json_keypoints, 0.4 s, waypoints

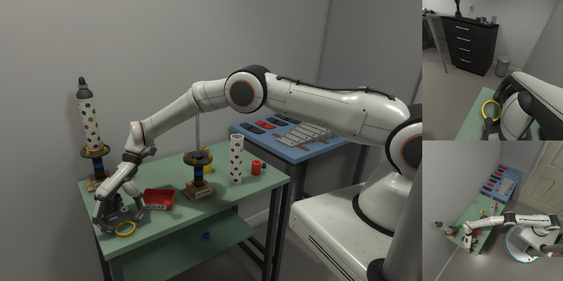R 471 549 740, -39 -12 -91, -20 98 -4, 34, tips 22 28 161, 22 105 162, 9 62 105, -14 57 94, -31 56 84. Base. Camera -230 553 1330, 84 -34 -42, -38 -93 0
{"arm": {"points": [518.5, 563.0, 849.0, 476.6, 522.7, 740.6, 466.0, 575.3, 738.5], "thumb": [21.7, 28.5, 161.1], "index": [22.0, 104.9, 162.2], "middle": [8.8, 61.9, 105.4], "ring": [-13.9, 57.0, 93.9], "little": [-30.6, 56.0, 84.3]}, "base": [0.0, 0.0, 0.000]}

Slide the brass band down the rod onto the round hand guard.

{"arm": {"points": [517.2, 563.5, 840.6, 473.6, 532.5, 731.6, 466.7, 567.6, 730.3], "thumb": [22.2, 32.6, 158.0], "index": [23.1, 100.2, 157.2], "middle": [8.8, 62.0, 104.8], "little": [-30.4, 56.0, 84.4]}, "base": [-0.1, -0.1, 0.000]}
